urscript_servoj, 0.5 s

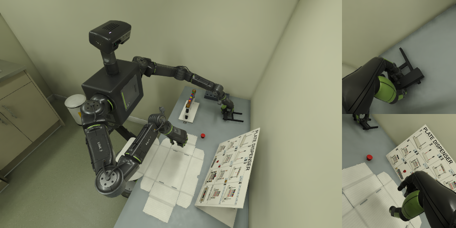R joints 77 48 -79 132 51 -80 64, 414 -105 172, 0 0 -100, 94 33 0, 28, tips 15 17 124, 15 76 125, 6 43 74, -10 40 66, -21 39 59. L joints 60 41 -64 59 51 -50 29, 655 366 27, 0 0 -100, -99 -14 0, 23, tips 15 -27 124, 23 -65 125, 6 -65 125, -10 -40 66, -21 -39 60. Torso joints 425. Base. Camera 524 -580 897, -22 66 -72, 95 32 1
servoj([1.3410, 0.8330, -1.3748, 2.3028, 0.8937, -1.3984, 1.1229]) # right
rq_move(182) # right
set_thumb([0.015, 0.017, 0.124]) # right
set_index([0.015, 0.076, 0.125]) # right
set_middle([0.006, 0.043, 0.074]) # right
set_ring([-0.010, 0.040, 0.066]) # right
set_little([-0.021, 0.039, 0.059]) # right
servoj([1.0539, 0.7233, -1.1210, 1.0263, 0.8967, -0.8644, 0.5059]) # left
rq_move(194) # left
set_thumb([0.015, -0.027, 0.124]) # left
set_index([0.023, -0.065, 0.125]) # left
set_middle([0.006, -0.065, 0.125]) # left
set_ring([-0.010, -0.040, 0.066]) # left
set_little([-0.021, -0.039, 0.060]) # left
set_torso([0.425])
set_base([0.000, 0.000, 0.0000])

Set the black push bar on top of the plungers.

servoj([1.3418, 0.8332, -1.3742, 2.3042, 0.8946, -1.3997, 1.1237]) # right
set_thumb([0.015, 0.016, 0.124]) # right
set_index([0.015, 0.077, 0.125]) # right
servoj([1.0857, 0.7801, -1.1224, 1.1305, 0.9170, -0.9283, 0.5230]) # left
rq_move(240) # left
set_thumb([0.017, -0.044, 0.119]) # left
set_index([0.023, -0.057, 0.123]) # left
set_middle([0.006, -0.057, 0.122]) # left
set_ring([-0.010, -0.040, 0.063]) # left
set_little([-0.020, -0.039, 0.057]) # left
set_base([0.000, 0.000, -0.0003])
